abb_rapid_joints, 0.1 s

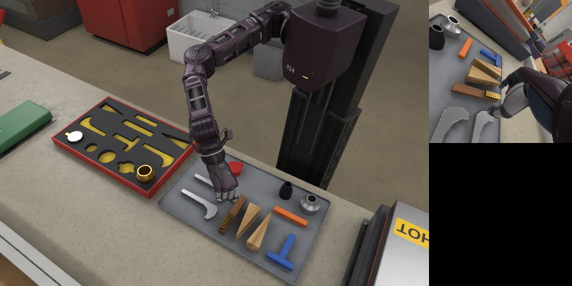R joints 80 9 -92 71 97 -48 -33, 527 130 103, 8 0 -100, 6 100 1, 29, tips 13 11 104, 13 67 105, 5 37 62, -9 34 55, -18 32 50. Torso joints 741. Base. Camera 861 504 849, -42 -54 -73, -78 62 0
MoveAbsJ [80.0,9.3,-92.5,71.1,97.1,-47.8,-32.5], vmax, fine, tool0;
g_MoveTo 28.5;
Set_thumb [12.7,11.0,104.4];
Set_index [12.5,67.4,105.3];
Set_middle [5.1,36.7,62.1];
Set_ring [-8.9,33.5,55.3];
Set_little [-17.9,32.5,49.8];
Set_torso [741.3];
Set_base [0.0,0.0,0.0];

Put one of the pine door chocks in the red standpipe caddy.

MoveAbsJ [78.7,5.7,-91.7,70.3,96.7,-48.4,-40.9], vmax, fine, tool0;
g_MoveTo 28.2;
Set_thumb [12.7,10.7,104.9];
Set_index [12.6,67.3,105.4];
Set_middle [5.1,36.3,62.0];
Set_ring [-9.0,33.6,55.5];
Set_little [-17.7,32.5,50.0];
Set_base [0.1,0.0,0.0];
